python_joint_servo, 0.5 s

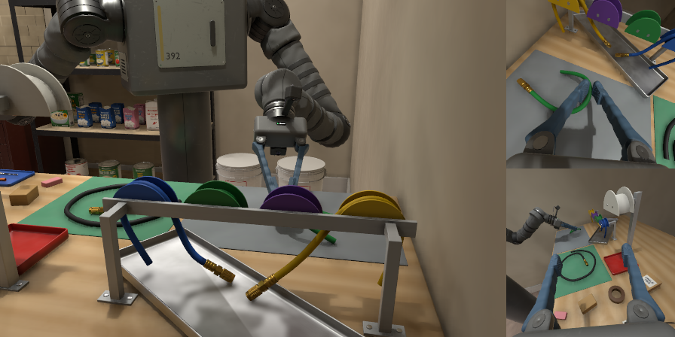R joints -45 26 73 126 -81 95 -89, 259 -441 1060, 73 64 -22, 66 -75 1, 124. L joints 30 21 -47 119 38 -89 -118, 570 5 916, 72 -35 -60, -40 -92 5, 7. Camera 1157 -329 1191, -86 40 -32, 43 90 0
right.servo_j([-0.777, 0.447, 1.266, 2.198, -1.409, 1.656, -1.550])
right.gripper.move(0.124)
left.servo_j([0.521, 0.361, -0.826, 2.079, 0.655, -1.553, -2.051])
left.gripper.move(0.007)

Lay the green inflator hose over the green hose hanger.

left.servo_j([0.546, 0.278, -0.580, 2.161, 0.723, -1.770, -1.753])
left.gripper.move(0.000)
